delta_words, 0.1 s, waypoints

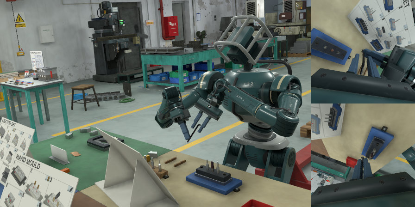R 97 494 1420, 27 86 -44, 30 36 88, 5. L 140 457 1419, -59 80 -11, -74 -49 46, 24. Base. Camera 703, -2 23 97, 100 9 0

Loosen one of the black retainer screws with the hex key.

R left 1 tipaway 0 close 5 L left 5 down 6 tipleft 1 close 2 B500500500
